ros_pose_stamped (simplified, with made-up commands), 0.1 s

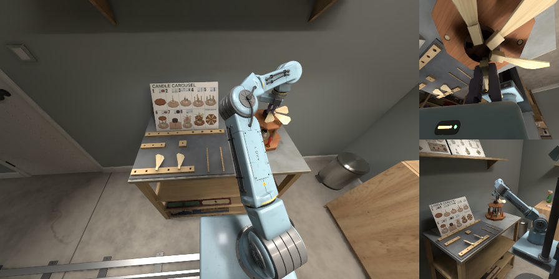R 607 -168 227, 1 2 -100, -35 -93 -3, 11. Base. Camera 19 181 660, 68 -3 -73, -5 -100 0
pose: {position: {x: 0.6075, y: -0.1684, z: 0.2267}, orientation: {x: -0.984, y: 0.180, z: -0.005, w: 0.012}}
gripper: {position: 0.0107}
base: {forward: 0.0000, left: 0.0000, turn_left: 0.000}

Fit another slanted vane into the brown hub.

pose: {position: {x: 0.6085, y: -0.1684, z: 0.2187}, orientation: {x: -0.984, y: 0.180, z: -0.004, w: 0.012}}
gripper: {position: 0.0000}
